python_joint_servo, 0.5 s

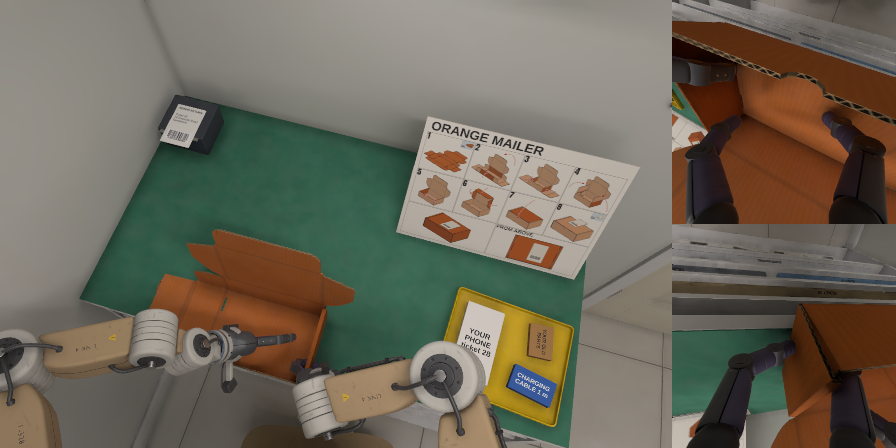R joints 96 -12 -114 103 -69 -27 123, 356 5 820, 41 12 -90, 10 98 18, 2, tips 0 7 139, 0 25 146. L joints 80 39 -93 117 -54 -24 73, 399 119 843, 31 -41 -86, -2 90 -44, 96, tips 0 53 147, 0 -59 147. Torso joints 466. Base. Camera 205 -45 1896, 41 4 -91, 10 -100 0
right.servo_j([1.668, -0.212, -1.984, 1.799, -1.206, -0.473, 2.146])
right.gripper.move(0.002)
right.move_thumb(0.000, 0.007, 0.139)
right.move_index(0.000, 0.025, 0.146)
left.servo_j([1.393, 0.679, -1.620, 2.044, -0.946, -0.413, 1.282])
left.gripper.move(0.096)
left.move_thumb(0.000, 0.053, 0.147)
left.move_index(0.000, -0.059, 0.147)
torso.move(0.466)
base.move(0.000, 0.000, 0.000)

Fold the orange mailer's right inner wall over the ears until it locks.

right.servo_j([1.665, -0.236, -1.977, 1.754, -1.207, -0.454, 2.126])
right.gripper.move(0.000)
right.move_thumb(0.000, 0.021, 0.128)
right.move_index(0.000, -0.020, 0.121)
left.servo_j([1.355, 0.706, -1.623, 2.025, -0.893, -0.400, 1.219])
left.gripper.move(0.125)
left.move_thumb(0.000, 0.082, 0.140)
left.move_index(0.000, -0.060, 0.147)
